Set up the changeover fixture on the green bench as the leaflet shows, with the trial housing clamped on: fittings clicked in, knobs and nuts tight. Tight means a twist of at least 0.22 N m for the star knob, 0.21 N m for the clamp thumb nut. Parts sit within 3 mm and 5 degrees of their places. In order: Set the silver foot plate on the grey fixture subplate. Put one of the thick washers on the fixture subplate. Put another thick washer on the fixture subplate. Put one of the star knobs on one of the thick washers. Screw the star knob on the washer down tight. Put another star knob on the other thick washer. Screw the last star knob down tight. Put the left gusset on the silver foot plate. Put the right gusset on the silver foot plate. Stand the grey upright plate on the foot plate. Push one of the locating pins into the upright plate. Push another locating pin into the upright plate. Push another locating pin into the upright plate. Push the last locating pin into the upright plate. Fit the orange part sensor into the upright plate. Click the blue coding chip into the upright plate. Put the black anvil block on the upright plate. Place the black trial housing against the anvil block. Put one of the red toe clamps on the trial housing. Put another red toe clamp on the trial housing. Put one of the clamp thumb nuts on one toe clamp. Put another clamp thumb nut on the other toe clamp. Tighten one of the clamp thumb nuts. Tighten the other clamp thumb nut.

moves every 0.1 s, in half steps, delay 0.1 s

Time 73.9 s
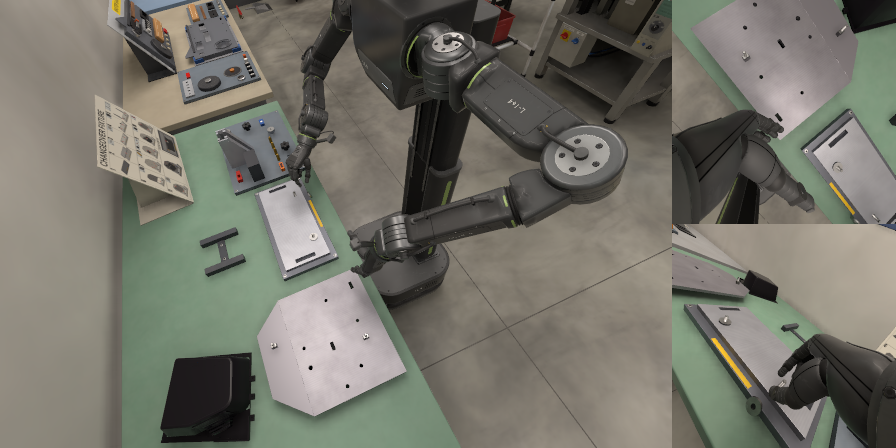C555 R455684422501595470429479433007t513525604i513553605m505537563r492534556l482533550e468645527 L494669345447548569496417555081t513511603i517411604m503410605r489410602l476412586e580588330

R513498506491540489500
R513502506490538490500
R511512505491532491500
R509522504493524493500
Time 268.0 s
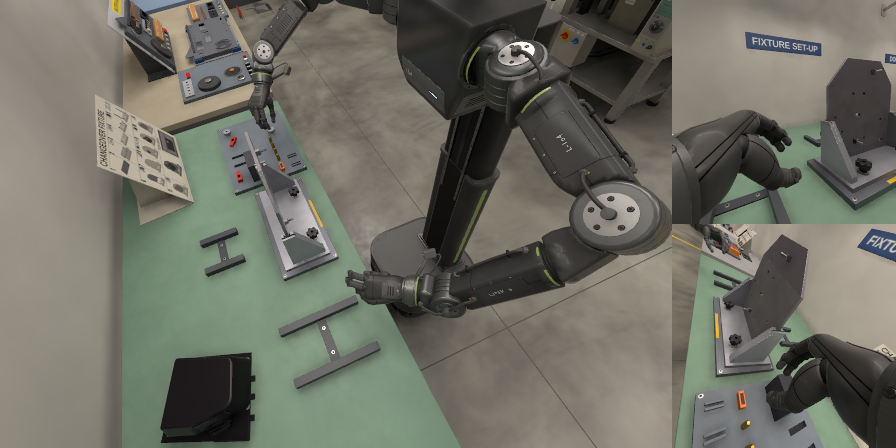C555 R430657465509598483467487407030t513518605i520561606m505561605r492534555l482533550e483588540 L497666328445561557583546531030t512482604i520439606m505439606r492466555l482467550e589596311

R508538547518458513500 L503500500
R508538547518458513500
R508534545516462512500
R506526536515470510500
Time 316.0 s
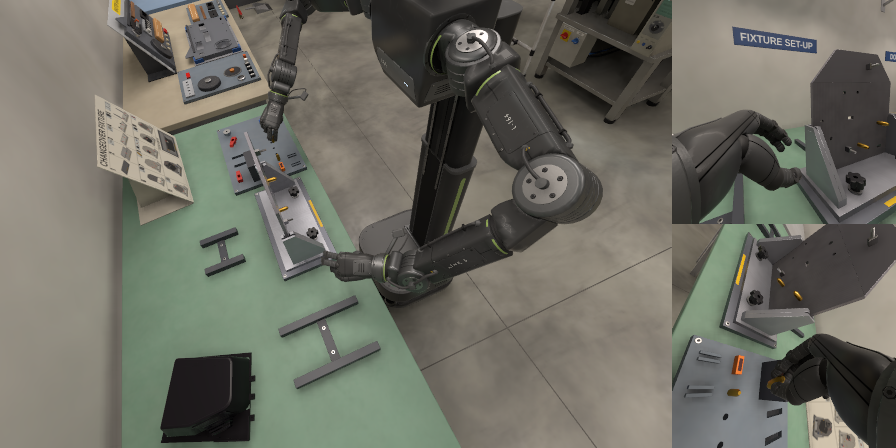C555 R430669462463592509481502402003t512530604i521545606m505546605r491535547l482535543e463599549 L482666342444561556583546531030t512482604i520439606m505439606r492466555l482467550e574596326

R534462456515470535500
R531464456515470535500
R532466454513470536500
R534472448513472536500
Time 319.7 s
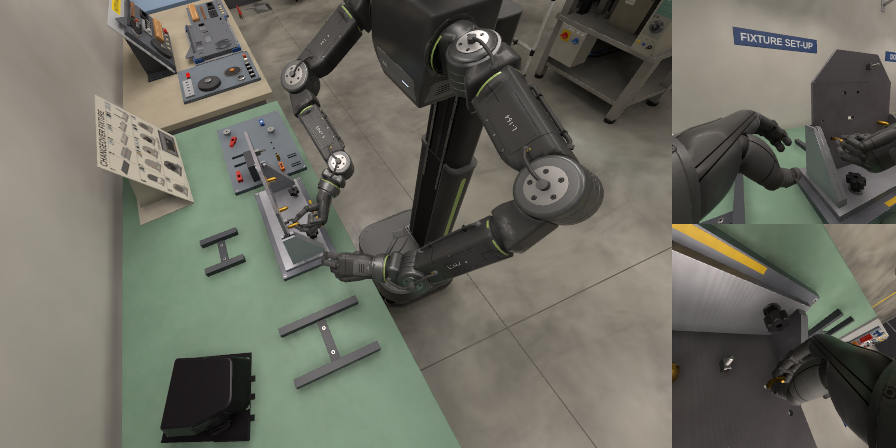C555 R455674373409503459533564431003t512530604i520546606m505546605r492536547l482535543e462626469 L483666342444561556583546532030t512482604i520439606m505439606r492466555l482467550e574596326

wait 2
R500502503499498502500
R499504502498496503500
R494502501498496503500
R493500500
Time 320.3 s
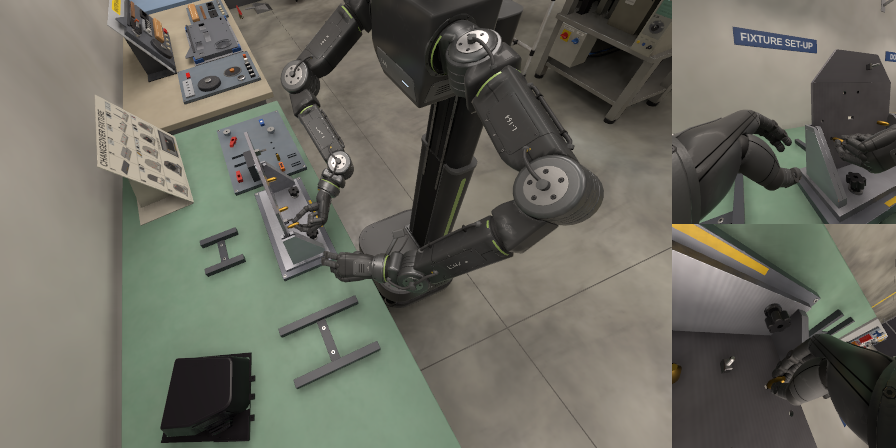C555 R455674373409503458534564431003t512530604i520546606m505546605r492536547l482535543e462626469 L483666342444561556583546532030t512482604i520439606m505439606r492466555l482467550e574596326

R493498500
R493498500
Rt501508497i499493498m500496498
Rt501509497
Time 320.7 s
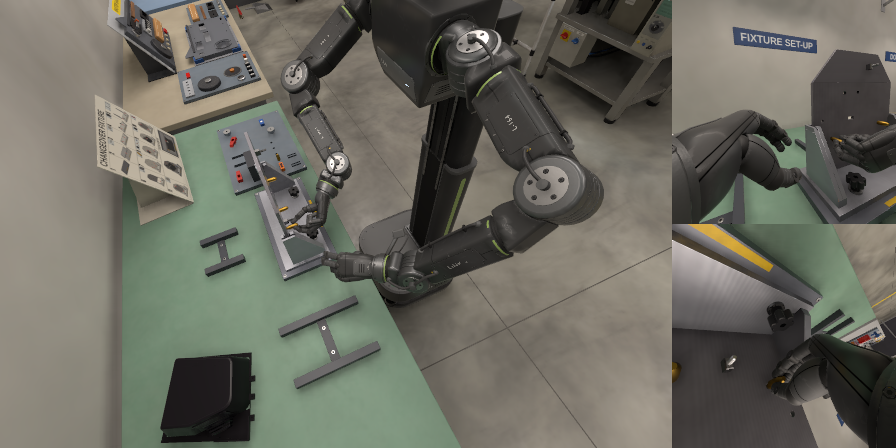C555 R454674373410501457534564431003t512530604i520546606m505546605r492536547l482535543e462626470 L483666342444561556583546532030t512482604i520439606m505439606r492466555l482467550e574596326

Rt501511497m500495498
Rt501512496i498492497m500494497
Rt501513496
hold
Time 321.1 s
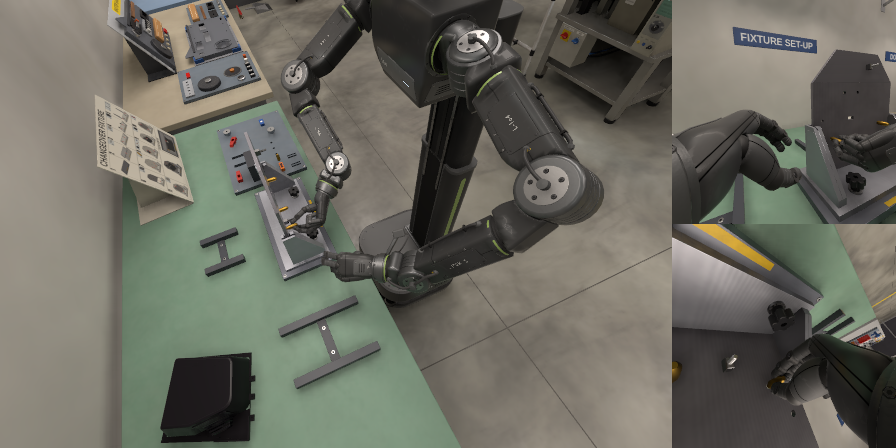C555 R454674373410502457534564431003t512530604i521545606m505546605r492536547l482535543e462626470 L483666342444561556583546532030t512482604i520439606m505439606r492466555l482467550e574596326

hold
R494498501t502517493i497490496m499492496
R490498500t502518493m499491496
R487496498
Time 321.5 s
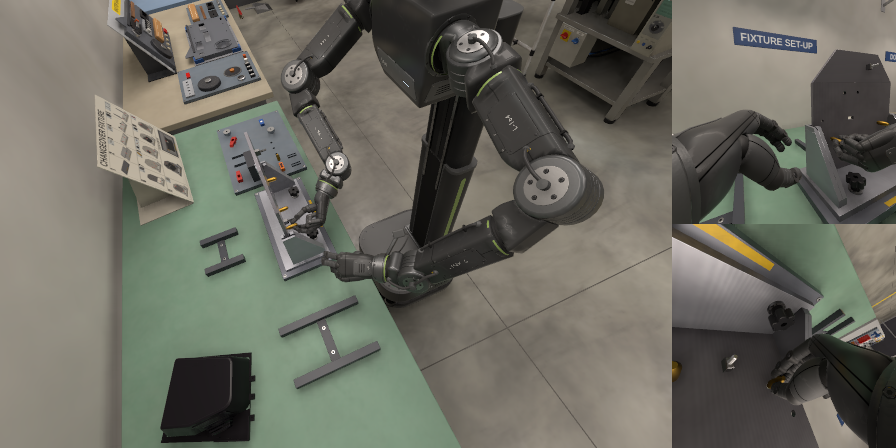C555 R454674373410502457534564431003t512530604i521545606m505546605r492536547l482535543e461626470 L483666342444561556583546532030t512482604i520439606m505439606r492466555l482467550e574596326

R485498497
R481498496
R479498495
R477498494
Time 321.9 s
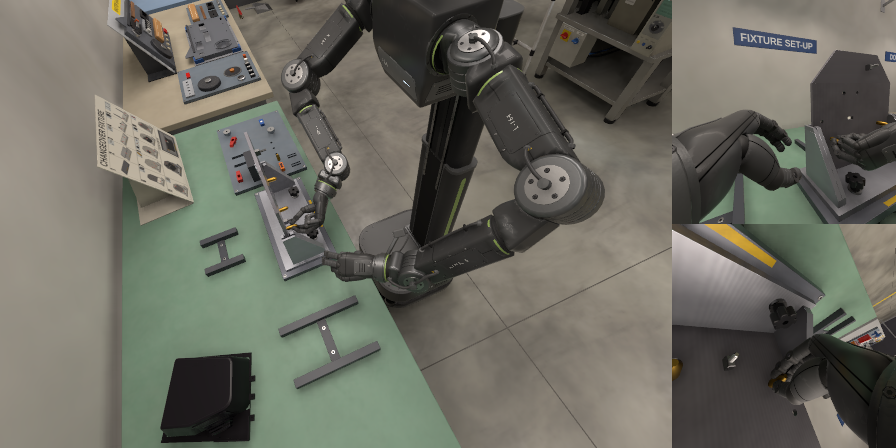C555 R453674373410502457534564431000t512533603i521544606m504546605r492536547l482535543e461626469 L483666342444561556583546531030t512482604i520439606m505439606r492466555l482467550e574596326

R477498494
R481498496
R483500496
R490500497
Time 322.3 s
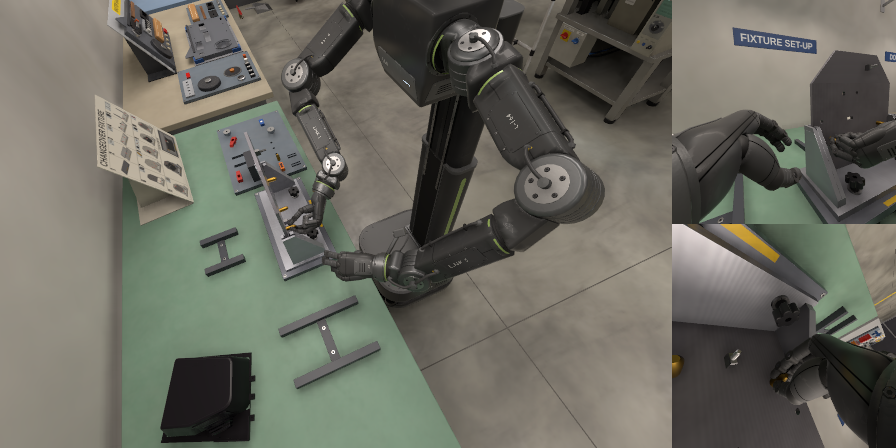C555 R452674372410502457534564431000t512533603i521544606m504546605r492536547l482535543e461626469 L483666342444561556583546531030t512482604i520439606m505439606r492466555l482467550e574596326

R497500500
R502500504
R508500506
R508500506
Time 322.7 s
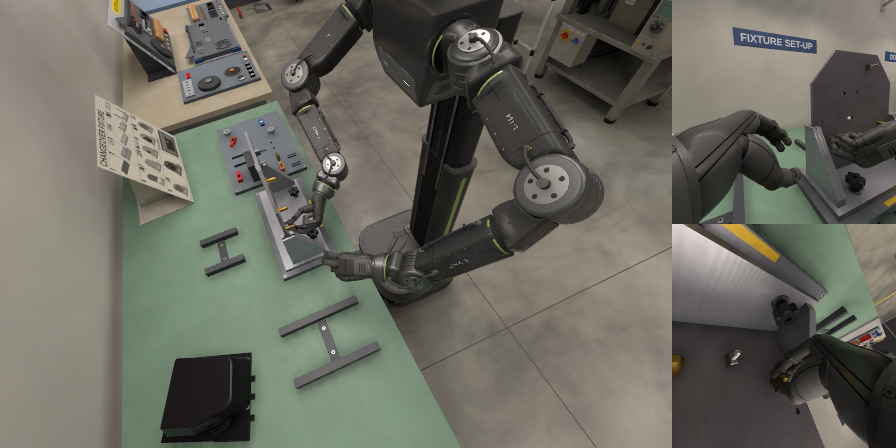C555 R452674372410502457534564431000t512533603i521544606m504546605r492536547l482535543e461626469 L483666342444561556583546531030t512482604i520439606m505439606r492466555l482467550e574596326

hold
hold
hold
hold
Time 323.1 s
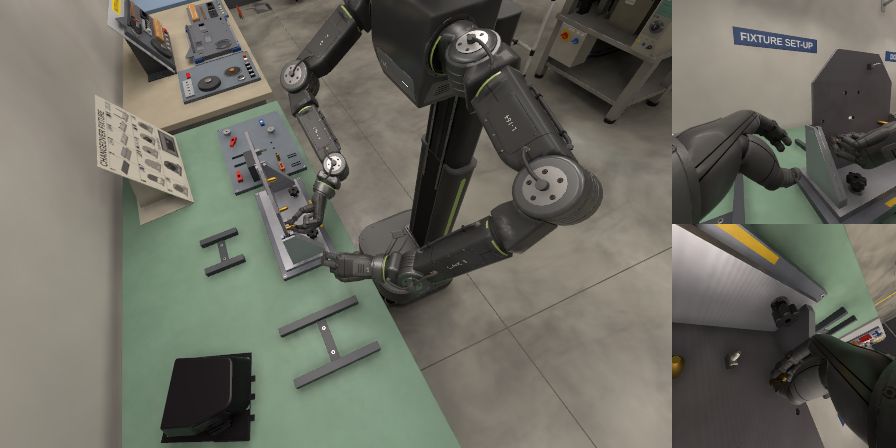C555 R452674372410501457534564431000t512533603i522545606m503546605r492536547l482535543e461626470 L482666342444561556583546532030t512482604i520439606m505439606r492466555l482467550e574596326

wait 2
R503498502t503513495i496492496m501493496r500500501
R502498501t502504498i498499498m501499498r500500503l500500502
Rt501493501i500508500m501507500r500498507l501498506
Rt500489501i500510500m501510500r500499504
Rt500488501i500510499m501510500l500499503
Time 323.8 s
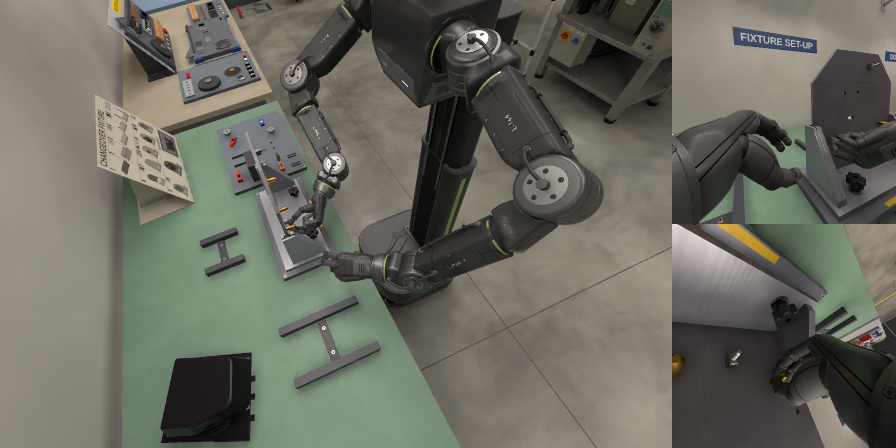C555 R452674372410501457534564431007t513531603i521550606m504550605r492535551l482533546e461626470 L483666342444561556583546532030t512482604i520439606m505439606r492466555l482467550e574596326

R502500504t500493501i498506500m501506500r500500502l500500501
R511500508i499502500m501501500l500500502e500496497
R522498513
R531498515m500499500r500500501
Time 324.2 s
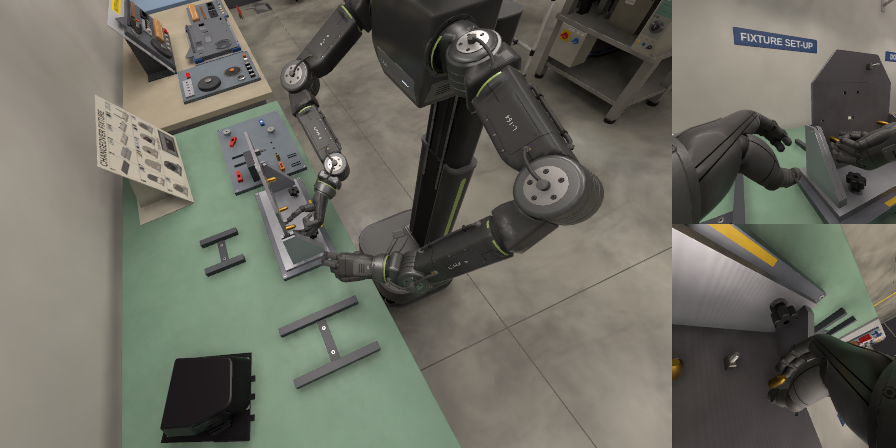C555 R453674373410501457534564431023t512521605i520557605m505557605r492535554l482533549e461626470 L483666342444561556583546532030t512482604i520439606m505439606r492466555l482467550e574596326

R531498515t500501500r500500501
R524498512
Rr500499501
hold
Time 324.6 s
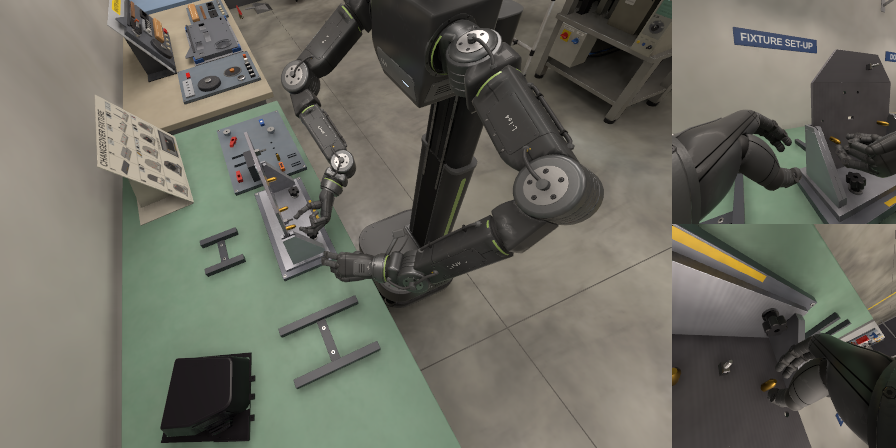C555 R458674375410502457534564431022t512522605i520557605m505557605r492535555l482533550e462627470 L483666342444561556583546532030t512482604i520439606m505439606r492466555l482467550e574596326

hold
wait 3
R519498511 L488488499500502497500
R535498523500500497500 L473478496499504494500
R538494544498506489500 L457466492497508490500
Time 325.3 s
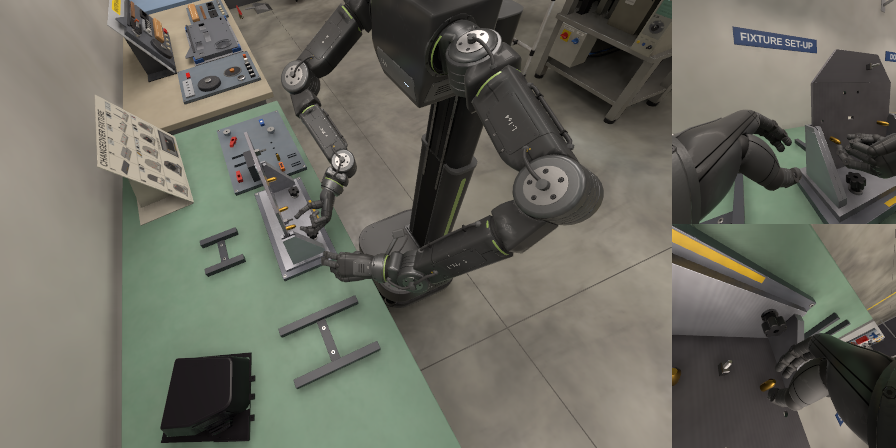C555 R458674375410501457534564431022t513522605i520557605m505557605r492534555l482533550e462627470 L482666342445561557583546531030t512482604i520439606m505439606r492466555l482467550e574596326

R525490562496512478500 L446458489495510489500
R501486574496518468500 L439452486495510487500
R483484579495520462500e470490567 L436450486495510487500
R470484580496522460500 L434450485495510487500
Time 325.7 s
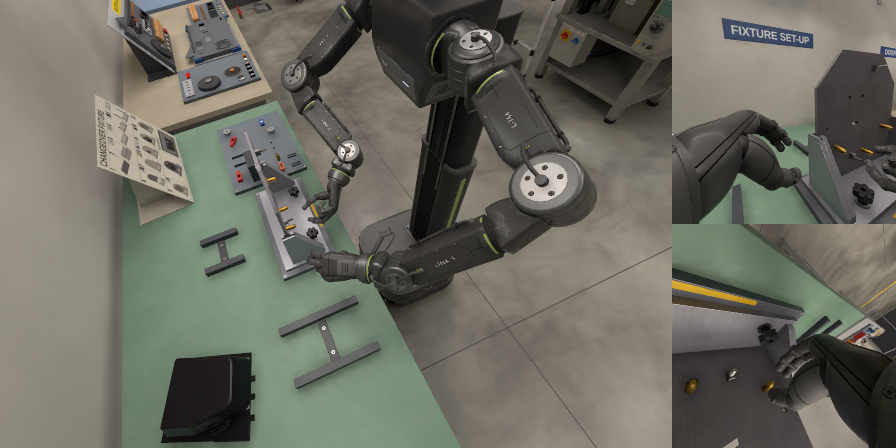C555 R463673383408510462537560429022t512522605i520557605m505557605r492534555l482533550e460629477 L474660340452565558587541526030t512482604i520439606m505439606r492466555l482467550e571594326

R465484581495524459500 L437452485495512487500
R463486579496524458500 L446456486496510488500
R463488579496524458500 L456464489497508490500e457482499
R463490579495522459500 L473476496
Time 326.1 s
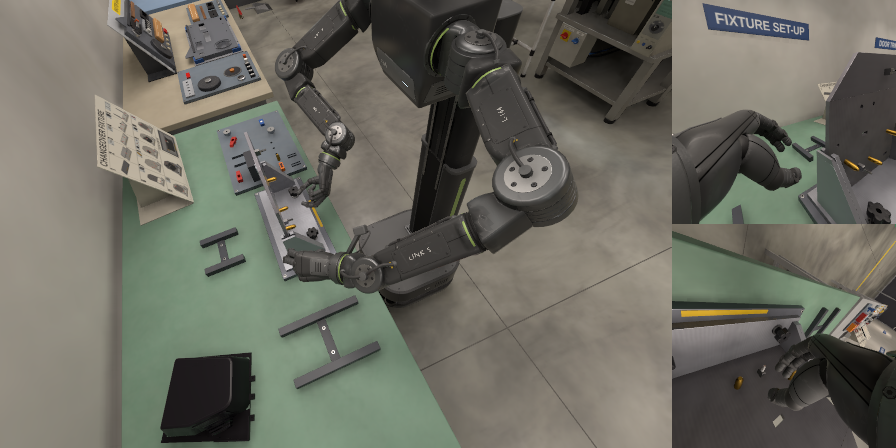C555 R458672397409531473540549422022t512522605i520557605m505557605r492534555l482533550e455626489 L464653337461570560592535519030t512482604i520439606m505439606r492466555l482467550e563590325

R463492579495522459500
R463492579495522459500
R463494579497524459500
R463494579496524458500e494462581
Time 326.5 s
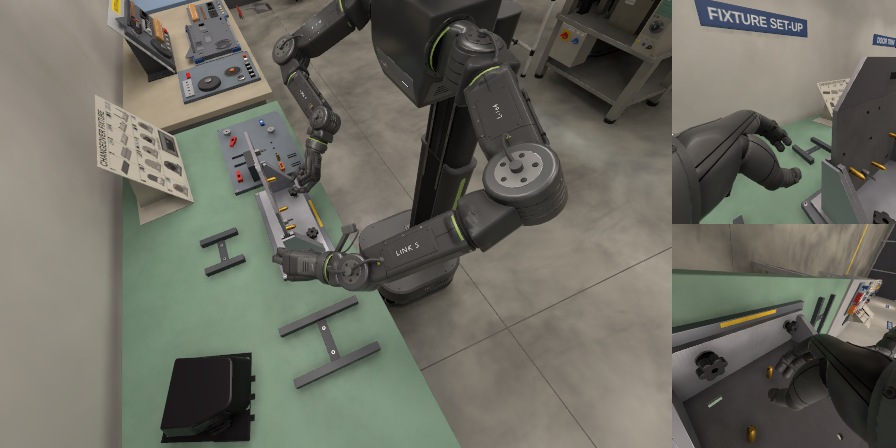C555 R452671410416552482540537416022t512522605i520557605m505557605r492534555l482533550e453623504 L460650336464571560593533517030t512482604i520439606m505439606r492466555l482467550e560589324

R462494578496522458500
R463494579495522459500
R460494580495522459500
R460496580495524459500
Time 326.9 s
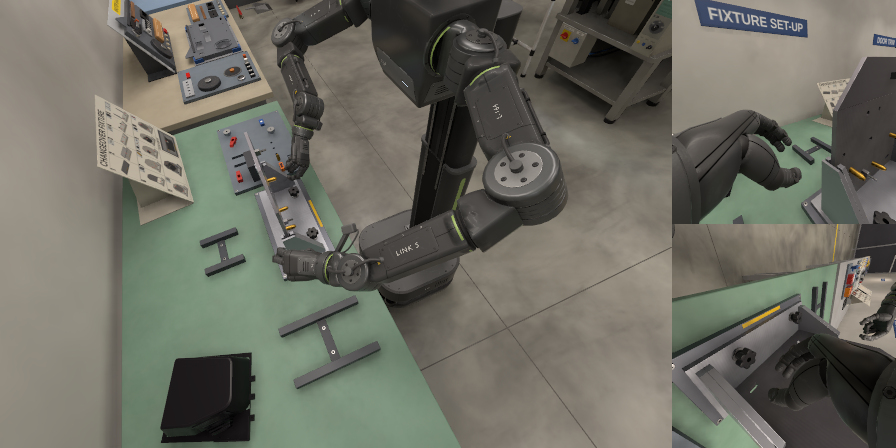C555 R446671423430570491537525411022t512522605i520557605m505557605r492534555l482533550e452616518 L460650336464571560593533517030t512482604i520439606m505439606r492466555l482467550e560589325

R460496580496522458500
R460496580497522459500
R460498580497522459500
R460500580497522459500
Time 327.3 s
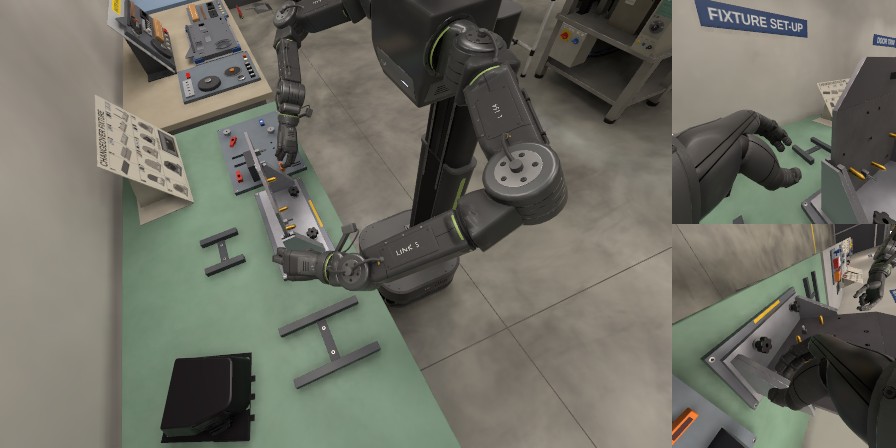C555 R440671436448585497530515406022t512522605i520557605m505557605r492534555l482533550e454610530 L460650336464571560593533517030t512482604i520439606m505439606r492466555l482467550e560589325

R462504581496524458500 L502498501
R462510581495524459500
R460514580495524459500
R459520581495522459500
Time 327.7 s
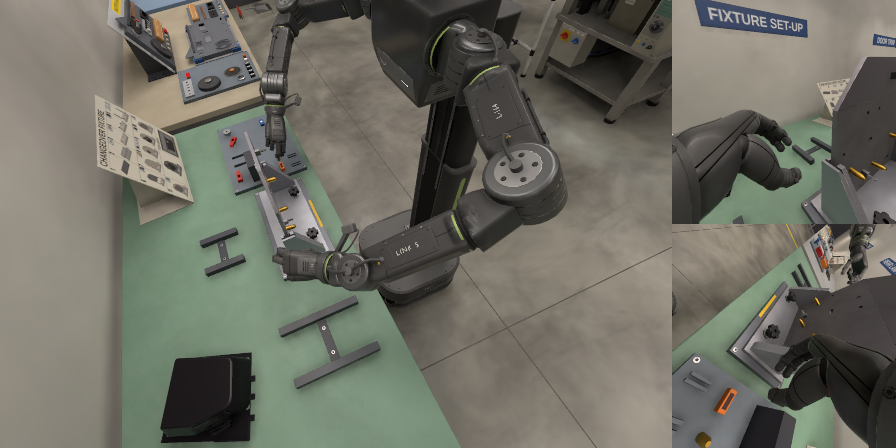C555 R434672449469595501520507402022t512522605i520557605m505557605r492534555l482533550e457604539 L460650336464571560593533517030t512482604i520439606m505439606r492466555l482467550e560589325

R462526578495522459500
R466544569497520463500
R475560556496516470500
R485566536498510482500e498528486
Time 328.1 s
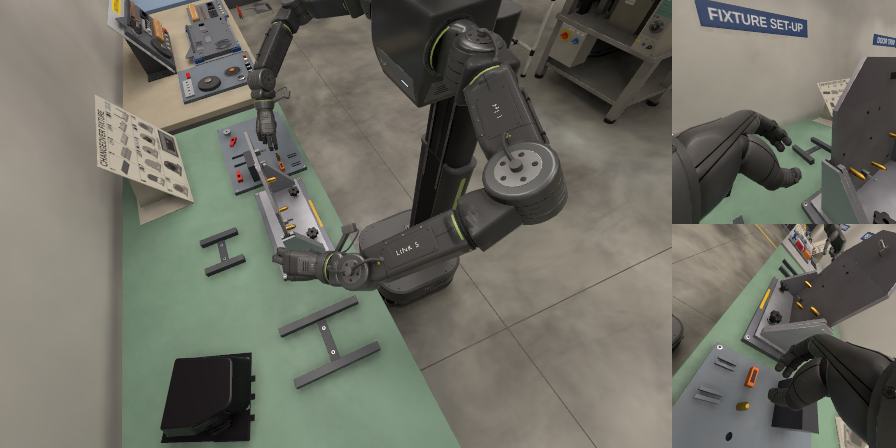C555 R428677462492600501509501400022t512522605i520557605m505557605r492534555l482533550e461604544 L460650336464571560593533517030t512482604i520439606m505439606r492466555l482467550e560589325

R493562520e496526482
R500542507e493518483
hold
hold
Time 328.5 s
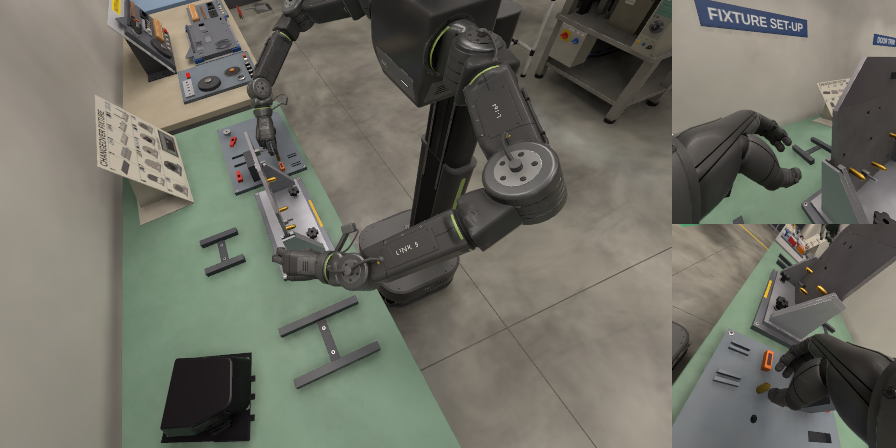C555 R425687467500600500504500400022t512522605i520557605m505557605r492534555l482533550e460608542 L460650336464571560593533517030t512482604i520439606m505439606r492466555l482467550e560589325

hold
R502498501
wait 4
R503498500
hold
hold
hold
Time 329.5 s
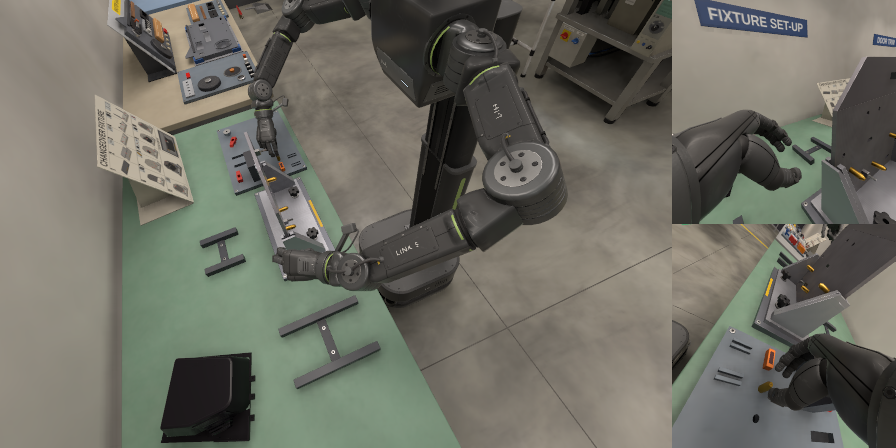C555 R426688466500600500504500400022t512522605i520557605m505557605r492534555l482533550e460608542 L460650336464571560593533517030t512482604i520439606m505439606r492466555l482467550e560589325

R500514503498500499500
R500528503t500503500i500497500m500497500
R500536503t500506500i500495500m500495500
R500534503i500495500
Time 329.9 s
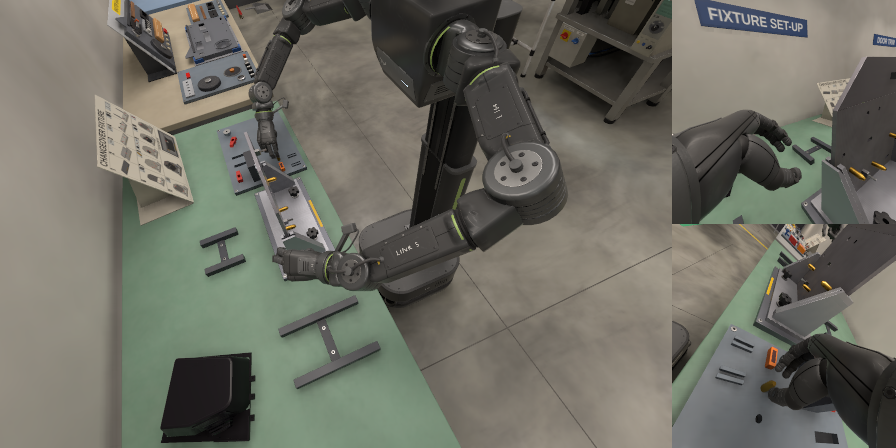C555 R426691466500600500504500400019t513524605i520555605m505555605r492534555l482533550e460609541 L460650336464571560593533517030t512482604i520439606m505439606r492466555l482467550e560589325

R500522503t500505500i500494500m500495500
Rt500505500i500494500m500495500
Rt500505500i500494500m500495500
R502500501t500500499i500499500m500495500
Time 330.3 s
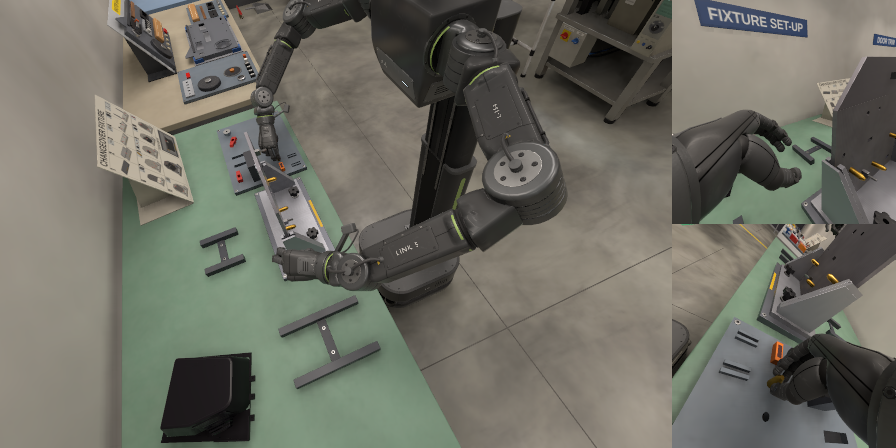C555 R425694467500600500504500400008t512529605i520549606m505549605r492534555l482533550e460612540 L460650336464571560593533517030t512482604i520439606m505439606r492466555l482467550e560589325

Rt500500499m500495500
Rt501505499i499496499m500499500
Rt501511497i499494498m500499498r500500499l500500499
Rt501514496i499493498m500498498r500500497l501500498
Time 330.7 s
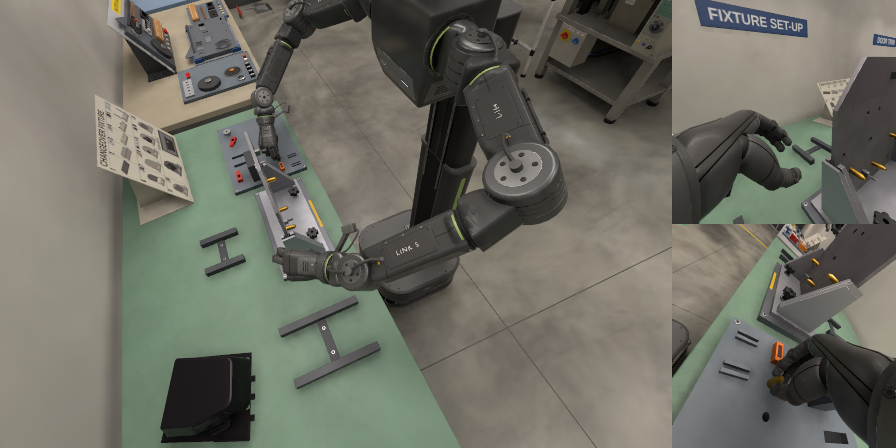C555 R425694467500600500504500400006t512529605i520548606m505546606r492534555l482533550e460612540 L460650336464571560593533517030t512482604i520439606m505439606r492466555l482467550e560589325

R502492501
R502478501i498493497m499496498l501500498
R502458501i498492497r500500498l500500498
R502442501t503511497r500500498l500500498
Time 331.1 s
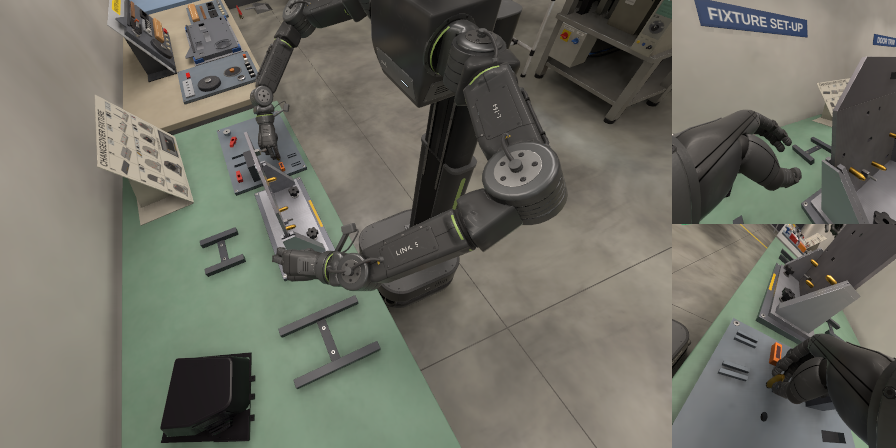C555 R425693467500600500504500400003t511531604i521548606m505546605r492534553l483533548e460611540 L460650336464571560593533517030t512482604i520439606m505439606r492466555l482467550e560589325

R507428490497502505500
R517422473491504513500i497491497r500500498l500500498
R529424449485506521500r500500498e503464520
R540434430478508528500t503512496i497489497r500500498l500501498
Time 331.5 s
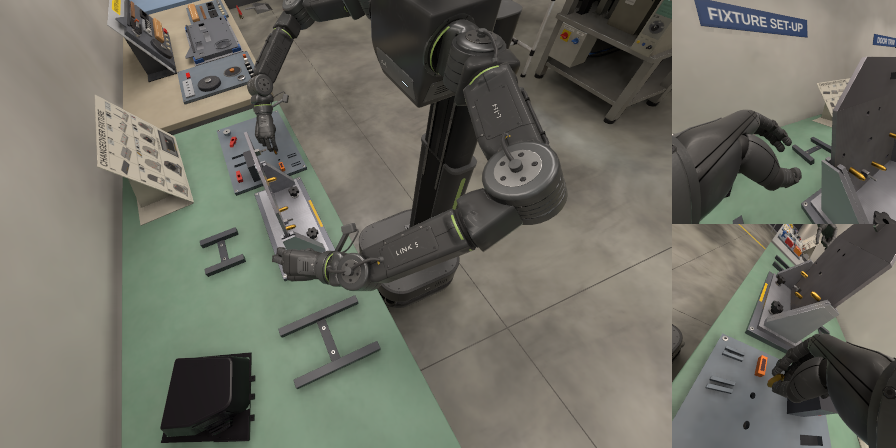C555 R426681464496600497503497400002t511532604i521549606m504545604r492533550l482533545e461606544 L460650336464571560593533517030t512482604i520439606m505439606r492466555l482467550e560589324

R545444416474508533500t503513496i497489496m500497499r500501498
R550448408470508535500t503513495
R553450405469508537500i497489495l500501499
R556450405469508537500t504513495r499501499
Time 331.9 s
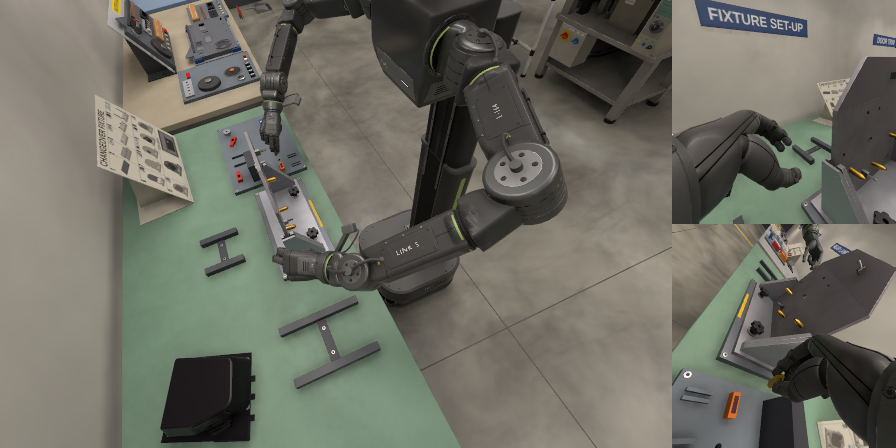C555 R433672450477596485500484401002t511532604i520549606m504544604r492534548l482534544e462604545 L460650336464571560593533517030t512482604i520439606m505439606r492466555l482467550e560589325

R552450407468510538500
R548450409469512540500
R545454409469512540500
R545460409469512540500
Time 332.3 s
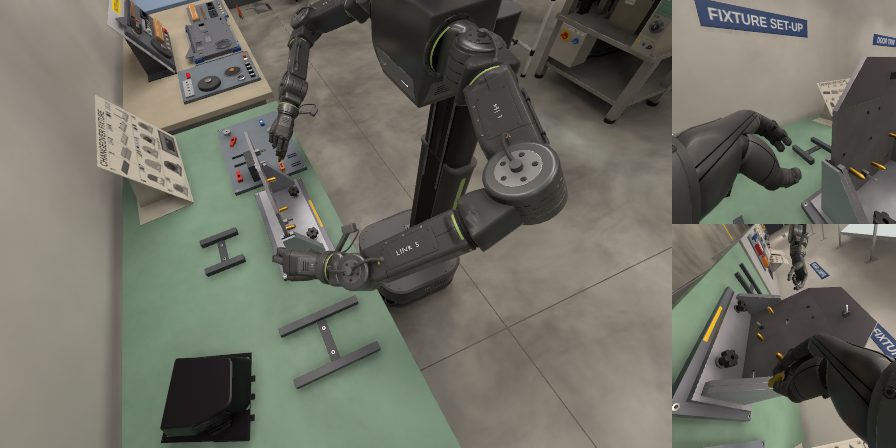C555 R441664433456585471501468405000t511533604i520550606m504543603r491535547l482535543e465618542 L460650336464571560593533517030t512482604i520439606m505439606r492466555l482467550e560589325

R546468408469512540500i498488496m501501500r500501499
R545478409469512540500
R548488409471512538500
R548500409471512538500i496486494
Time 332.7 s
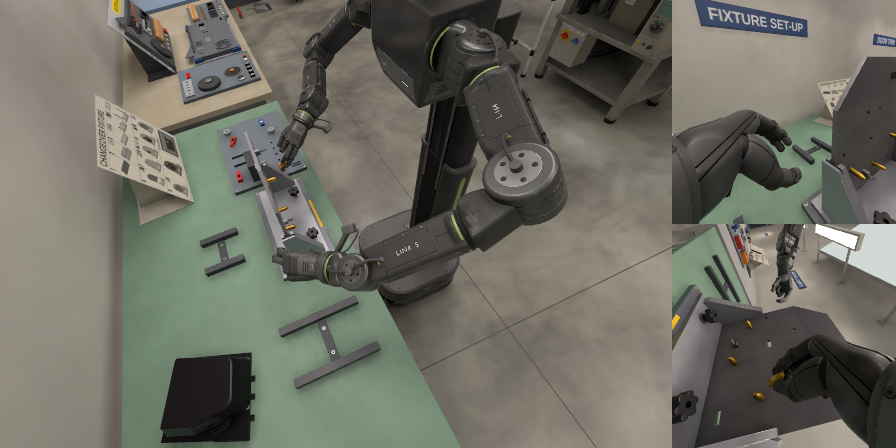C555 R447658417438568461504452412000t511534604i522550606m505544603r491536547l482535543e472637532 L460650336464571560593533517030t512482604i520439606m505439606r492466555l482467550e560589325

R548508409472512539500e608604403
R548514409472512539500t504510496i496487495e622592398
R548516409472512539500e631578392
R549522407472512539500e620558389
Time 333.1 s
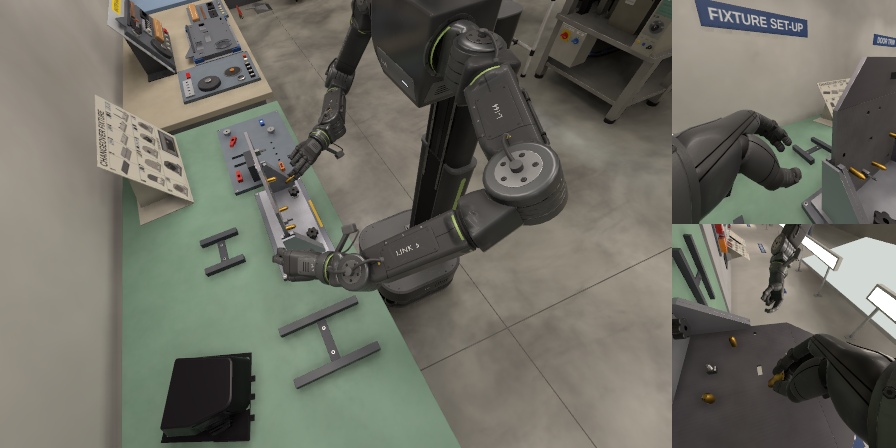C555 R454658402423545456510439421000t511533604i520550606m505543603r491536547l482535543e489655517 L460650336464571560593533517030t512482604i520439606m505439606r492466555l482467550e560589325

R550524405475512539500e579534389
R551524404475510539500e527510389
R548520402473508538500
R544516404472506539500m500502501
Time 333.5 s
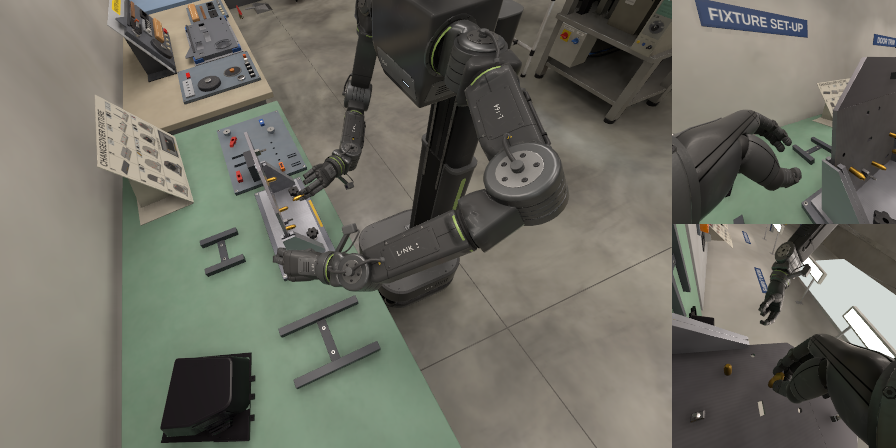C555 R461661386412521457518431430001t512533604i520550606m505543603r491536547l482535543e503662499 L461650336464571560593533517030t512482604i520439606m505439606r492466555l482467550e560589325

R525510413476506534500e466468375
R498506427481504526500e455458387
R469500446488502516500e448456411
R454498465e450458435
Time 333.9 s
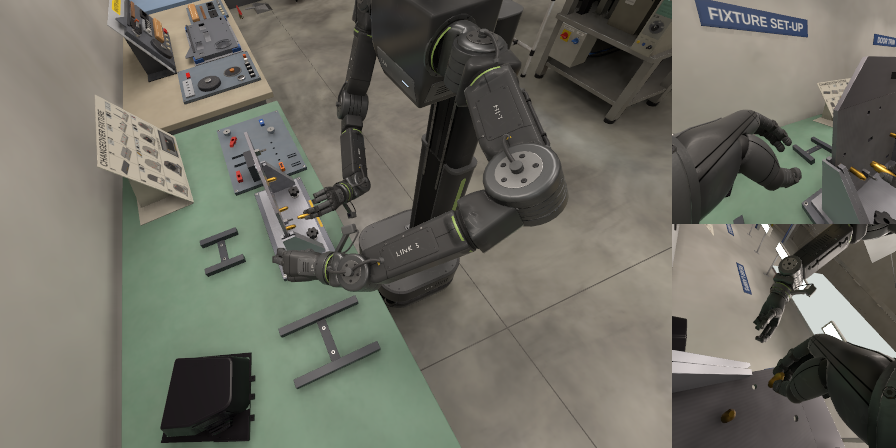C555 R464662371409498459529427439001t512533604i520550606m505543603r491536547l482535543e498658479 L460650336464571560593533517030t512482604i520439606m505439606r492466555l482467550e560589325

R458498480e462468461
R474498491
hold
hold
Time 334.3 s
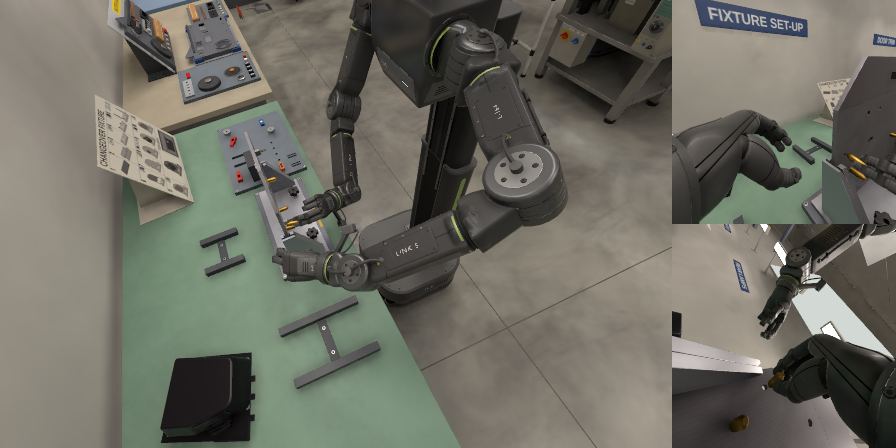C555 R458662367409495459531426440001t512534604i520550606m505543603r491536547l482535543e491652470 L460650336464571560593533517030t512482604i520439606m505439606r492466555l482467550e560589325

hold
Rt504510497m500502502
hold
hold
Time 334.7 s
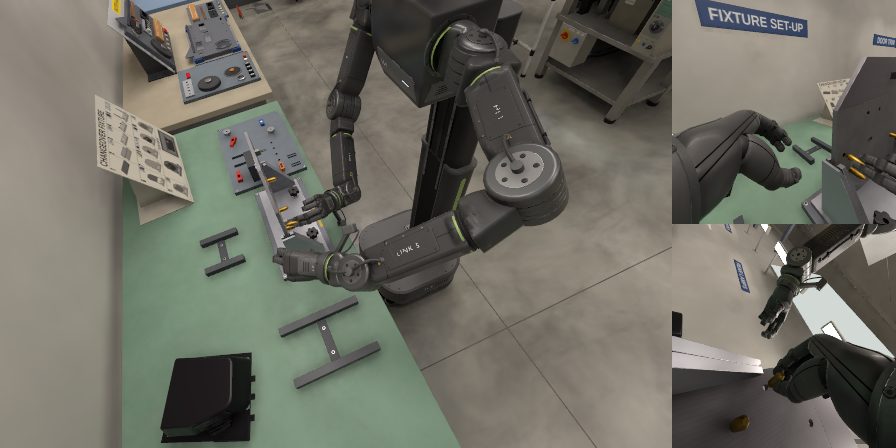C555 R458662367409496459531426440001t512533604i520550606m505543604r491536547l482535543e491652470 L460650336464571560593533517030t512482604i520439606m505439606r492466555l482467550e560589325

hold
hold
R501498506
hold
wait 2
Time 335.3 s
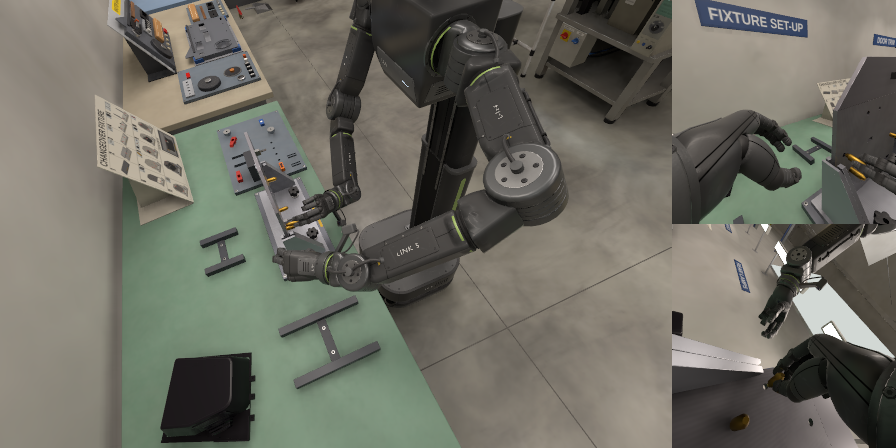C555 R458662367409496459530426439001t512533604i520550606m505543604r491536547l482535543e491652471 L460650336464571560593533517030t512482604i520439606m505439606r492466555l482467550e560589325

hold
R502498504501496498500
R501500506501492498500e480494508
R498500506501486496500e471492514
R495502507501486496500
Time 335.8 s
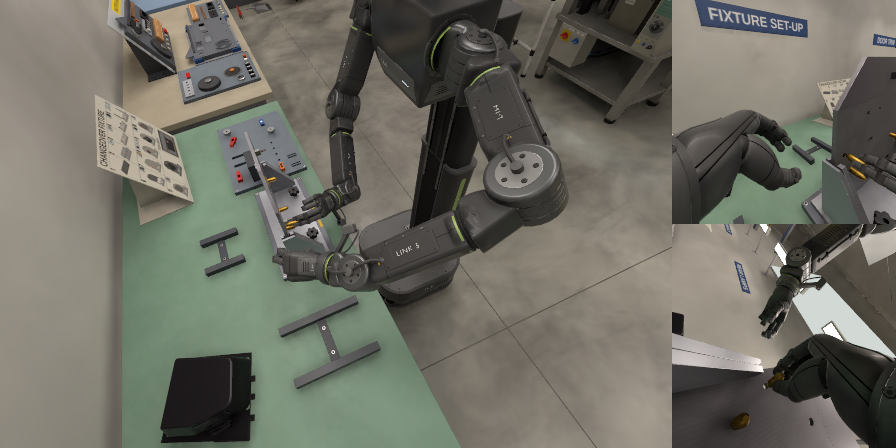C555 R458662367410497457531427440001t512533604i520550606m505543604r491536547l482535543e490652471 L460650336464571560593533517030t512482604i520439606m505439606r492466555l482467550e560589325

R494502505
R493498503501494498500
R493498500m501503502
R493498500500498500500
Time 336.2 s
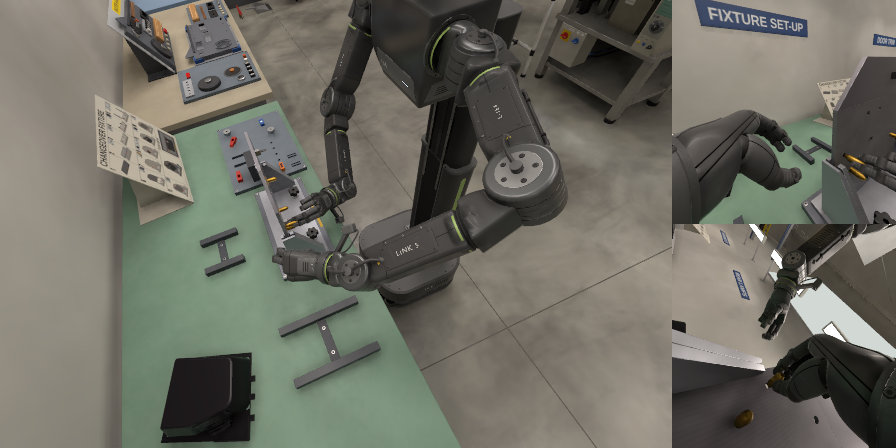C555 R457663368412499452533426441001t512533604i520550606m505543604r491536547l482535543e486651473 L460650336464571560593533517030t512482604i520439606m505439606r492466555l482467550e560589325

hold
hold
hold
hold
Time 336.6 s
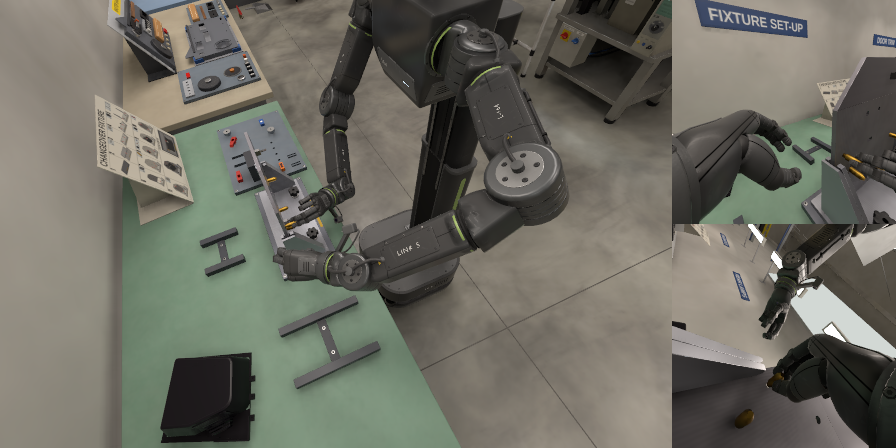C555 R456663367413499451534426442001t512533604i520550606m505543604r491536547l482535543e486651473 L461650336464571560593533517030t512482604i520439606m505439606r492466555l482467550e560589325

hold
hold
hold
R494498501t504515494i497481492m500501500
R490498497t504516494
